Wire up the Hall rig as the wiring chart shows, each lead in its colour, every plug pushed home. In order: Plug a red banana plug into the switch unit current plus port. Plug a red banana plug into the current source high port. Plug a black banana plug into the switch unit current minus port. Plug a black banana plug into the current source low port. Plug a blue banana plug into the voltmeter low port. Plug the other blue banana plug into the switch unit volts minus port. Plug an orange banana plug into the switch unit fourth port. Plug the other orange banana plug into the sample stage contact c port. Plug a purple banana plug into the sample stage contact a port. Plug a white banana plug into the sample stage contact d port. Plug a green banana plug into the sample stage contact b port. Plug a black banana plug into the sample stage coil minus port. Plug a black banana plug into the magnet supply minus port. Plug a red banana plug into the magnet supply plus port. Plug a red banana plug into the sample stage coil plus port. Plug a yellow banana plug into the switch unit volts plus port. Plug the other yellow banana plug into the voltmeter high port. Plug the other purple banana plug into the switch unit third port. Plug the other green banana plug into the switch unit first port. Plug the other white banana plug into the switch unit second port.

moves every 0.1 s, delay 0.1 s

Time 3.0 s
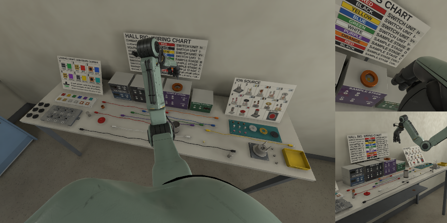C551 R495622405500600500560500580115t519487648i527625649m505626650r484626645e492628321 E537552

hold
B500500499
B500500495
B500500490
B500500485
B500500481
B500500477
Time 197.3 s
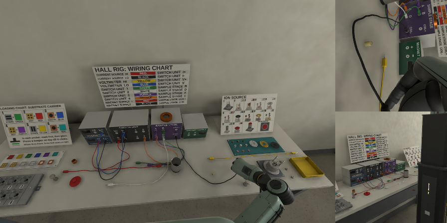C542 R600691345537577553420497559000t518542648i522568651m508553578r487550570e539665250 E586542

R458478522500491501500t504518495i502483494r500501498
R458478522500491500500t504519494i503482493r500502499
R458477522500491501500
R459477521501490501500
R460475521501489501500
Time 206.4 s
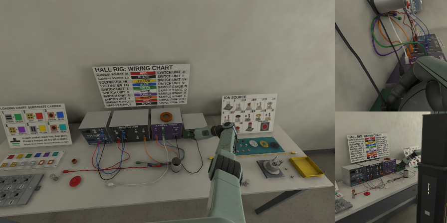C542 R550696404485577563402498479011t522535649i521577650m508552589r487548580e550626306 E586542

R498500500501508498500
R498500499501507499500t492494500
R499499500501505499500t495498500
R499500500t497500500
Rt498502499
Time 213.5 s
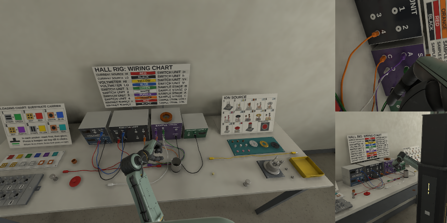C542 R486685356564576511488496599010t519536649i521577650m508553589r487548579e499667251 E586542

R493526496500504500500
R498514498
R500504500
hold
hold
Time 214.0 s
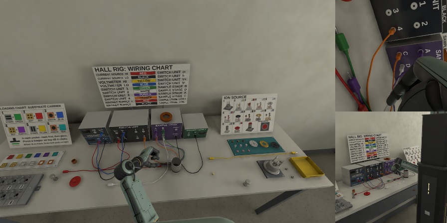C542 R483694354564576507495496600010t519536649i521577650m508553589r487548579e498667251 E586542

R502509500
R505518499499500500500
R504521499
R502518500
R501513499
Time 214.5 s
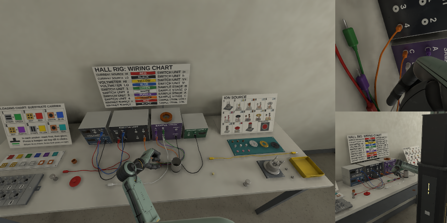C542 R485700354564576506495497600010t519536649i521577650m508553589r487548579e499668250 E586542

R500509499
R500505494
R501502489
R501500487
R501499487
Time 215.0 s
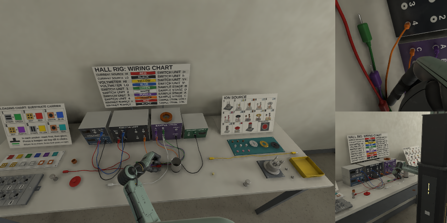C542 R485705352564576506494497600010t519536649i521577650m508553589r487548579e501668247 E586542

R500500487
R500500489
R498502496
R496503502
R496503503
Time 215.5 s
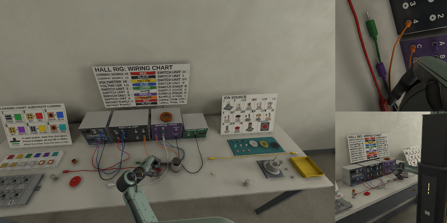C542 R485705346564576506494497600010t519536649i521577650m508553589r487548579e503669243 E586542

R498504502
hold
hold
Rt502503500i501497500
Rt502506500i501494500
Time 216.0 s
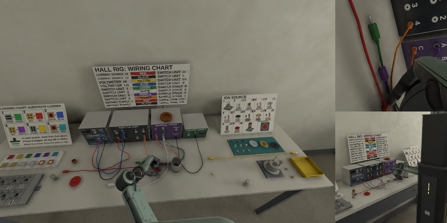C542 R484706347564576506495497600010t518536649i521577650m508553589r487548579e502669244 E586542

Rt501506500i501493500
R501502499t501505500i501492500
Rt501505500i501492499
Rt500505500i501492499
Rt501506498i502490497
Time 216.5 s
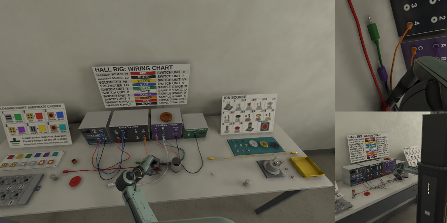C542 R484706347564576506494496600001t519542649i521572652m508553589r487548579e502669244 E586542

Rt502512495i503484494m500500496r500500497
R501501499t503518493i504478492r500500496
R499495498499499500500i504480493m500500496
R498486497t503518494i503481493m500500496r500500497
R500473495500496501500t502513496i501487495m500500496r500500497
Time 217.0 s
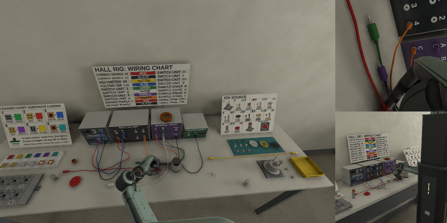C542 R484705347564576506494497600000t519542648i523568651m508553585r487548576e502669244 E586542

R504463492500492500500t503508498i500491497m500500496r500500497
R513456488500489500500t503510497m500500496r500501497
R520454486500486500500t504512496i502488496r500501497
R527455487500484500500t503514496i502486495m500500497r500501497
R532458489500484499500t504515495i503485494m500501497r500501497
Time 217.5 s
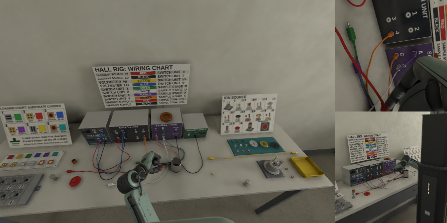C542 R488685342561577517477496597000t518542648i521569651m508553579r487549571e508670237 E586542

R534463492500485499500t504517495i503483494r500501498
R534467495500486499500t504519494i503482494r500502499
R533472497500487500500r500502499
R531477499500488500500
R530479501500489499500
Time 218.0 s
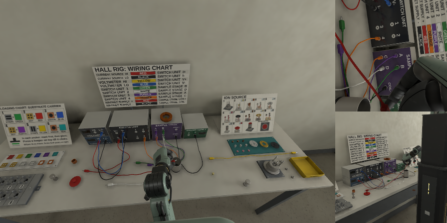C542 R505665339554577535450496586000t519542648i522568651m508554576r487552568e512670229 E586542

R530480502500490499500
R530482503500490500500
R529483503500490500500
R530483504499490500500
R531483505499490500500
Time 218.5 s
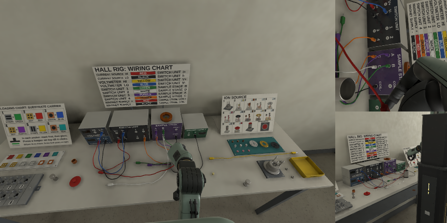C542 R521654340545577546433496574000t519542648i522568651m508554576r487552567e512670235 E586542

R532484507500490499500
R535485509500489499500
R539485510499487500500
R542485513499485500500
R543487517500483500500
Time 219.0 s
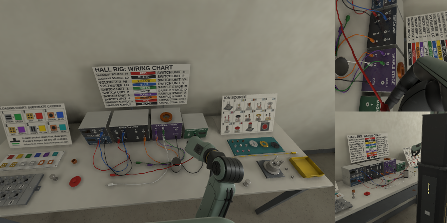C542 R540645345534577554418496557000t519542648i522568651m508554576r487552567e523667253 E586542

R541492520500482500500
R535500524499482500500
R525509528499483500500
R510520532500484500500
R498530534500485500500
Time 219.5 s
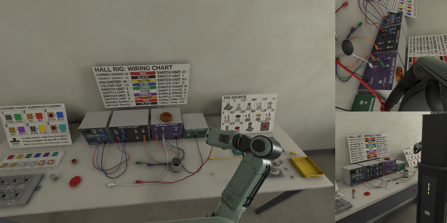C542 R558644357514577563404496526000t519542648i522568651m508554576r487552567e542657269 E586542

R488537532500487499500
R481540529500490499500
R478541527500493499500
R476541525500494500500
R476542523501494500500t505519494i503482493
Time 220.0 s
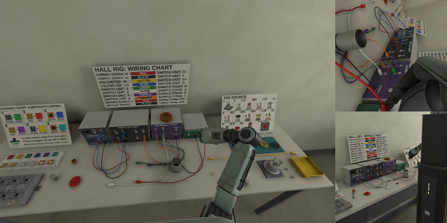C542 R552663374499577564400496503000t519542648i522568651m508554576r487552567e541655276 E586542

R478544523501495499500
R480545523500496499500
R483544523500497500500
R487539523500498500500
R492530523
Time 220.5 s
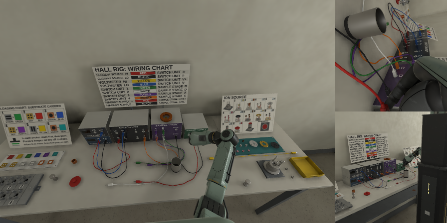C542 R541687387492577564400496493000t519542649i522568651m508554576r487552567e537653281 E586542

R495519519
R497509513
R499503507
Rt505516495i502485495
Rt504510497i501490497
